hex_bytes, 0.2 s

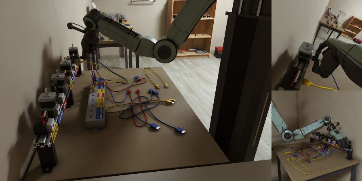R -275 336 1101, -28 96 0, -5 -1 100, 4, tips 22 38 128, 29 69 131, 8 54 75, -14 52 68. Base. Camera 434, 0 43 90, 100 1 0

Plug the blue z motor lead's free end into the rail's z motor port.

80D7FE802800800800FFF8098267ED80A7DB7E0800800800800800800800800800
